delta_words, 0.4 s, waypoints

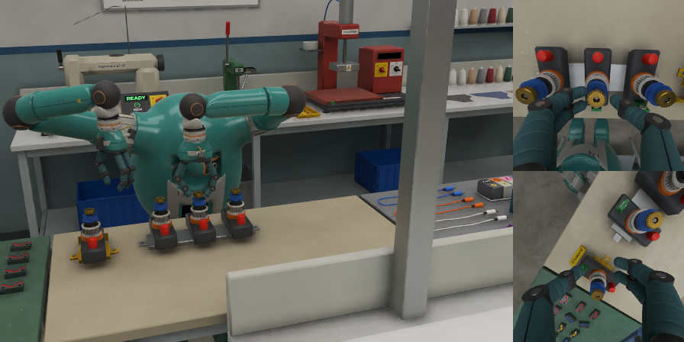R -383 508 1396, 0 100 0, 84 0 -54, 44, tips 0 -31 145, 12 30 146, -12 30 147. L -169 549 1428, 0 100 -1, -96 0 -27, 33, tips 0 25 145, 12 -24 146, -12 -25 146. Base. Camera 688, 0 33 95, 100 1 0

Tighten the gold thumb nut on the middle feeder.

R right 0 open 1t500500500i500500500m500500500 L right 2 up 1 near 2 ccw 51t500498500i500500500m500499500 B500500500
